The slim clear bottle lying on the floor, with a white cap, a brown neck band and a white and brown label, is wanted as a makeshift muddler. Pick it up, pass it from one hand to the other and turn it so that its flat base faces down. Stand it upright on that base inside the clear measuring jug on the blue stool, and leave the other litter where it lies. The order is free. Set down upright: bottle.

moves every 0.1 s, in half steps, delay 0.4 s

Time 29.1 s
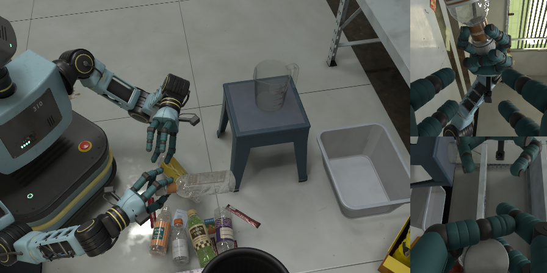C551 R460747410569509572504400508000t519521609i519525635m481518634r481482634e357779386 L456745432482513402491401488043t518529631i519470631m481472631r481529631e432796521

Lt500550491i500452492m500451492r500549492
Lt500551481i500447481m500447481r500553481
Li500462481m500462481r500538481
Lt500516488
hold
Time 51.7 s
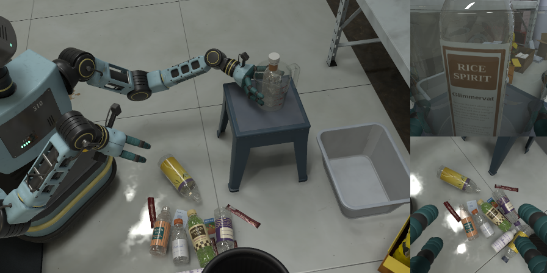C551 R438737432535584541587486453075t519454631i519545632m481546631r481455631e367742384 L541778523582510444443500418112t518567628i519436631m481441632r481561632e423796548

Lt500504499i500493496m500491496r500508496
Lt500499500i500500499r500503498
Lt500497501i500503501m500499499
Lt500497501
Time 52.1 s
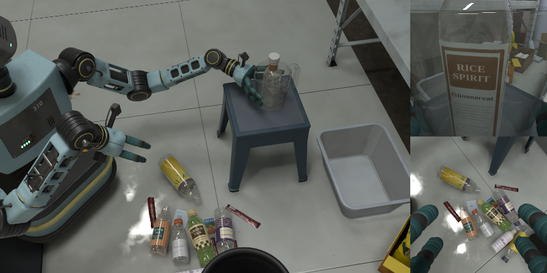C551 R438737432535584541587486453075t519454631i519545632m481546631r481455631e367742384 L541778523582510444443500418112t518573627i519430629m481435631r481566631e423796548

Li500501501
L498496502
hold
hold
L493498503
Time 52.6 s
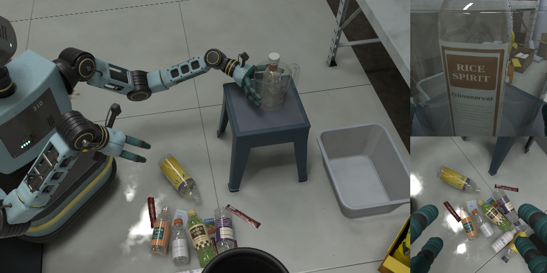C551 R438737432535584541587486453075t519454631i519545632m481546631r481455631e367742384 L541778523582510444443500418112t518574626i519426626m481426627r481573627e423796548

L489498506
L475498514
L457498528
L439498541
L425498551
